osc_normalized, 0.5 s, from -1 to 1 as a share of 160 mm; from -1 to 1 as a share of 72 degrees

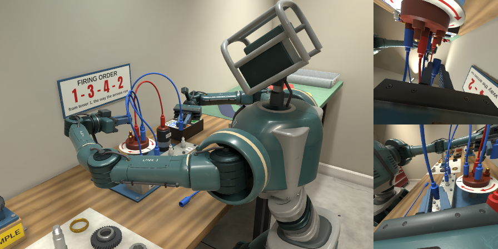R 437 -107 992, -35 92 -16, 93 36 1, 17. L 580 47 1031, -16 -98 -14, 99 -16 0, 17. Base. Camera -248 801 1466, 54 -75 -39, -81 -59 -1

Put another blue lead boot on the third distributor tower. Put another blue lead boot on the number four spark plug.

[-0.054, -0.011, -0.176, 0.009, 0.003, 0.000, 1.00, -0.040, 0.022, -0.182, 0.000, 0.000, 0.000, 1.00, 0.000, 0.000, 0.000]
